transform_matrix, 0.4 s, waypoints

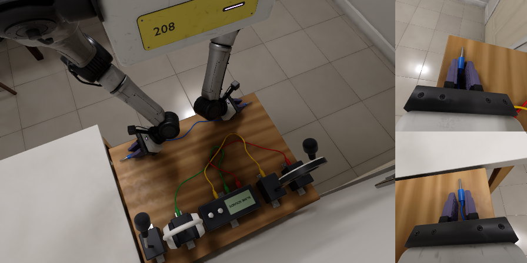R 19 -226 25, 4 -85 -53, -100 -5 0, 17. L -3 214 24, -3 85 -53, 100 4 0, 17. Base. Camera 396 -144 910, -37 17 -91, 40 91 0
right matrix: 0.027 -0.999 0.040 0.019 -0.531 -0.049 -0.846 -0.226 0.847 0.002 -0.532 0.025; gripper: 0.017
left matrix: -0.024 0.999 -0.031 -0.003 0.532 0.039 0.846 0.214 0.847 0.004 -0.532 0.024; gripper: 0.017
base: 0.000 0.000 0.000

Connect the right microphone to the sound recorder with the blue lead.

right matrix: 0.029 -0.999 0.042 0.019 -0.530 -0.051 -0.846 -0.226 0.847 0.002 -0.531 0.021; gripper: 0.000
left matrix: -0.023 0.999 -0.030 -0.005 0.526 0.038 0.849 0.215 0.850 0.003 -0.527 0.020; gripper: 0.000
